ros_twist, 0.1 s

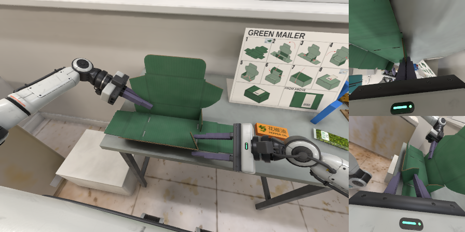R 384 -10 40, 13 87 -47, 94 5 34, 46. L 517 198 57, 4 -85 -53, 100 5 -1, 3. Base. Head 12 50. Camera 145 16 464, 63 13 -76, 21 -98 0

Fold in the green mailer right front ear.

right_twist: {linear: {x: -0.004, y: 0.011, z: 0.002}, angular: {x: 0.00, y: 0.00, z: 0.00}}
right_gripper: {position: 0.046}
left_twist: {linear: {x: 0.000, y: 0.000, z: 0.000}, angular: {x: 0.00, y: 0.00, z: 0.00}}
left_gripper: {position: 0.000}
cmd_vel: {linear: {x: 0.000, y: 0.000}, angular: {z: 0.00}}
head: {pan: 0.00, tilt: 0.00}
